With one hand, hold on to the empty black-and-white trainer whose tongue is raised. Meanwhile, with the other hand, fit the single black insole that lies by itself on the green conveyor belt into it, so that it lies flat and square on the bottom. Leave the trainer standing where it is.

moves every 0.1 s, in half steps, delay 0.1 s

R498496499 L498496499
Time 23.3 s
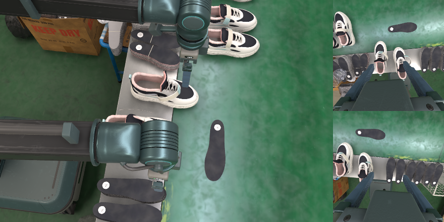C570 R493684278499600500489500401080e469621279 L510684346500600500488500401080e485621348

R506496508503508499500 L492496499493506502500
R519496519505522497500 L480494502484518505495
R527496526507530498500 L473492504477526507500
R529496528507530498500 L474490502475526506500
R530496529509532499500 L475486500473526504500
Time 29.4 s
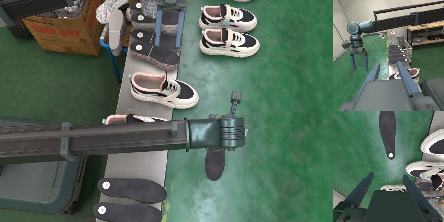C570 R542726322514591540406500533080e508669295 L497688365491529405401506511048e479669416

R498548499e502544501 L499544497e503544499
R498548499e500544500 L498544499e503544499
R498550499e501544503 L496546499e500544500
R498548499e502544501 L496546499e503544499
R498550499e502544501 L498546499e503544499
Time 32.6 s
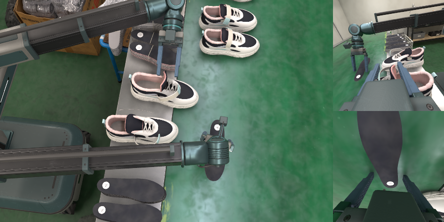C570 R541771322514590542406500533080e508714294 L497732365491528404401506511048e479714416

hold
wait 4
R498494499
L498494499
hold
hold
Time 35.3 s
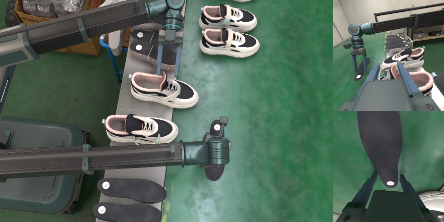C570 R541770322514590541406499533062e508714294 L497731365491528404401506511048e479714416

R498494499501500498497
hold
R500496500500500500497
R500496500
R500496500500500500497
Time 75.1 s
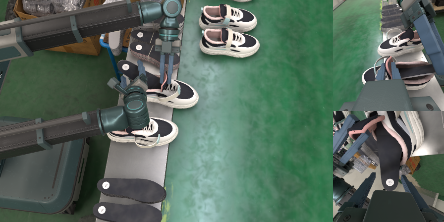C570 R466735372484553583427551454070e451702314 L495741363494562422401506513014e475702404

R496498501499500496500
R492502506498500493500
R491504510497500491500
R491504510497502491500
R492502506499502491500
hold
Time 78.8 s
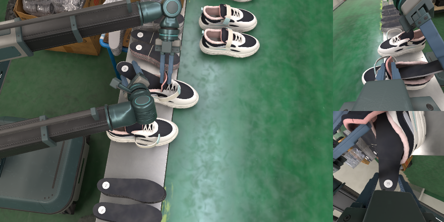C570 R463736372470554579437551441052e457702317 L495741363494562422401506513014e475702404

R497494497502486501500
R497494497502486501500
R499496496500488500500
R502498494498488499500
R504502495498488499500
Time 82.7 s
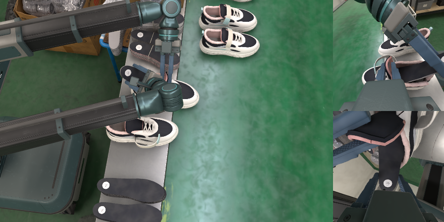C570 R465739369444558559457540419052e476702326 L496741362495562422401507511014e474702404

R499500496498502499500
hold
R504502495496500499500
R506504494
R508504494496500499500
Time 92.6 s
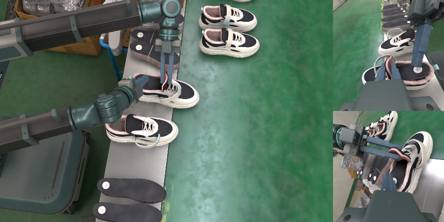C570 R479741367538563568516568428000e431702317 L496741363495562422401507512014e475702404

R504516499475512487500
R503516499474514489500
R500516500475514494500
R497516501476514496500
R497514501476514496500
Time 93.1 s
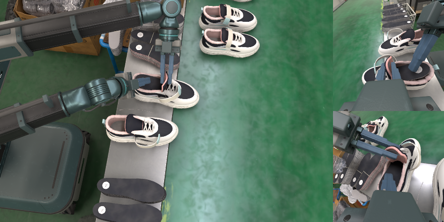C570 R480747367553572544513545411000e423702330 L496741363495562422401507512014e475702404

R497512501476516496500
R500512500477516499500
R500510500479514501500
R498510499479514501500
R496510499478516503500
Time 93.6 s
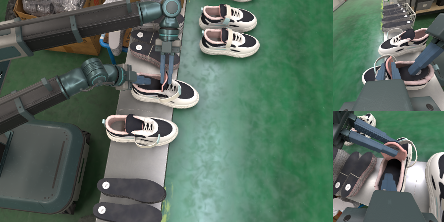C570 R480751367559578520501524403000e422702344 L496741363495562422401507512014e475702404

R496512499479516508500
R496516499481514513500
R496516499482512515500
R494518498486510518500
R492520497489508522500
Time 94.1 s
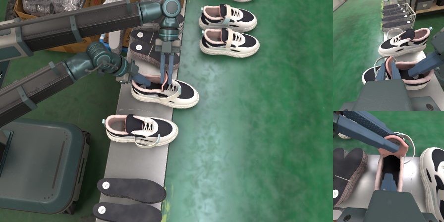C570 R480755367553585500488507401000e425702354 L496741363495562422401507512014e475702404

R492520497494504523500
R492520497500502525500
R492518497503502524500
R492514499503500522500
R494506500504500514500
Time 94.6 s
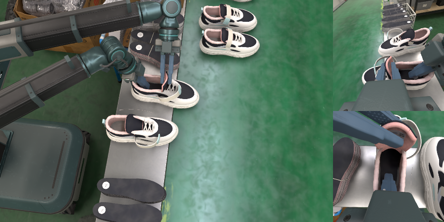C570 R478761367534594494483500401000e436702357 L496741363495562422401507512014e475702404

hold
hold
hold
R500498500499500502500
R498498499501500504500
R499500497501500504500
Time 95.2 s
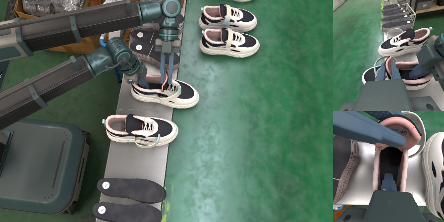C570 R477762367527596495483500401000e439702357 L496741363495562422401507512014e475702404

R499500497501500504500
R500500500500500506500
R498500499502500507500
R498500499502500507500
R498500499502500507500
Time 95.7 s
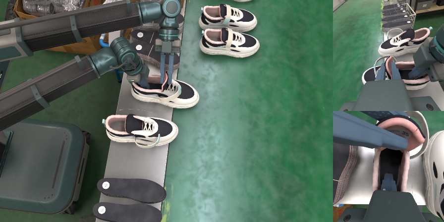C570 R478763367522598496483500401000e442702357 L496741363495562422401507512014e475702404

R498500499502500507500
R499500497501500509500
R499500497501500509500
R498496499501500498500
R498496499499500496500
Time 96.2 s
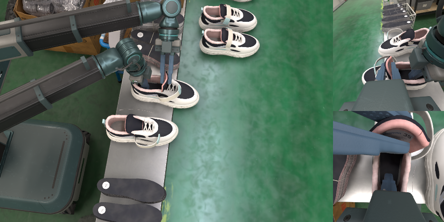C570 R477764367514599497483500401000e447702356 L496741363495562422401507512014e475702404

hold
hold
hold
hold
R499492497498500487500
R501482496496500473500
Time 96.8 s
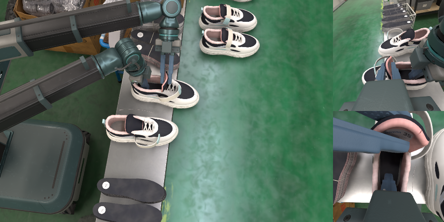C570 R477764367517598497483500401000e446702357 L496741363495562422401507512014e475702404

R503476497495500465500
R504470499495498463500
R506466500501496465500
R506466500509492467500
R504468499517488474500
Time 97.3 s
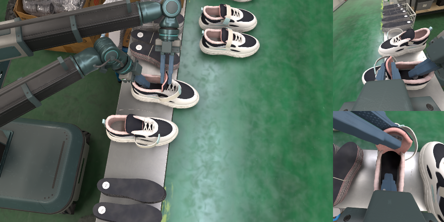C570 R479757367549587497486505401000e427702355 L496741363495562422401507512014e475702404

R503470499524484478500
R500472500528482486500
R500474500528480490500
R499474497530478493500
R497472495531478495500
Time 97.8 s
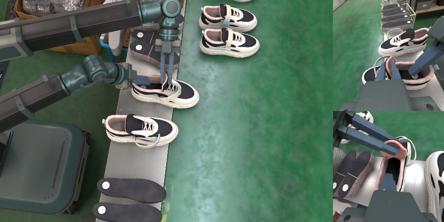C570 R480751367558578524503527404000e422702342 L496741363495562422401507512014e475702404

R497470497530480497500
R497468497530480499500 L498496499500500500534
R497464497530480499500
R496460494532480500511
R492458493531482502500
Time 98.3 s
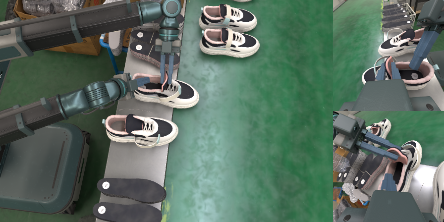C570 R479743367551566555521553418000e423702325 L496741363495562422401507512014e475702404

R490458492532482504540
R485460489530484510540
R484464486528486511540
R486474491518490508538
hold
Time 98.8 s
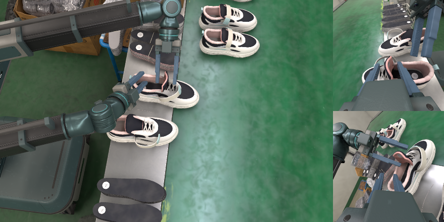C570 R476734364538551577527574438032e428702310 L496741363495562422401507512048e475702404

hold
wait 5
R498490499e500492500 L498490499e500492500
R498476499e500480500 L498476499e500480500
R498460499e500466500 L498460499e500466500
R499448497e499458497 L499448497e501458503
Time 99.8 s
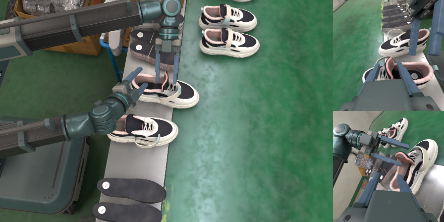C570 R476732364537550578527575439048e429700309 L496739363495562422401507512048e475700404

R499440497e497454497 L499440497e501454504
R498442499e499456497 L498442499e501456504
R498446499e498456499 L498444499e501456503
R498446499e498456499 L498446499e499456502
R498446499e498456499 L498446499e500456500
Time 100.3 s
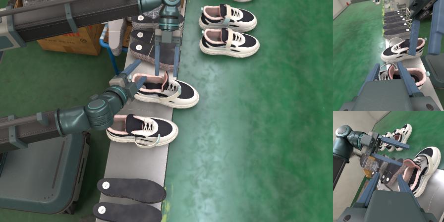C570 R476718364537549579527576440048e428688309 L496726363495561421401507511048e475688405

R498448499e498456499 L498448499e500456500
R498448499e500456500 L498446499e500456500
R496446499e498456499 L499446497e500456500
R496450499e500456500 L499450497e501456498
R499462497e503458503 L496460499e499458496
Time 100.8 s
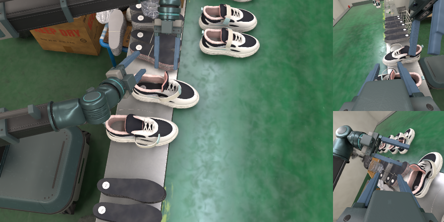C570 R476706364537549579527576441048e428675309 L496714363495561421401507511048e475675405

R498476499e503472503 L496474499e499472496
R498490499 L498490499
hold
hold
hold
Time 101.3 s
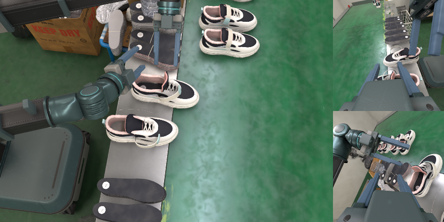C570 R476701364537550578527575439048e429669309 L496709363495562422401507512048e475669404

hold
hold
hold
hold
hold
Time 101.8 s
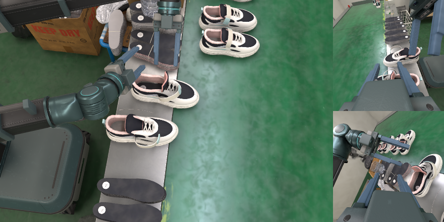C570 R476701364537550578527575439048e429669309 L496709363495562422401507512048e475669404

hold
hold
hold
hold
hold
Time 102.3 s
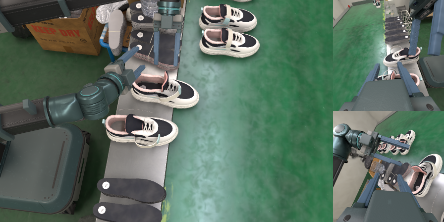C570 R476701364537550578527575439048e429669309 L496709363495562422401507512048e475669404

done
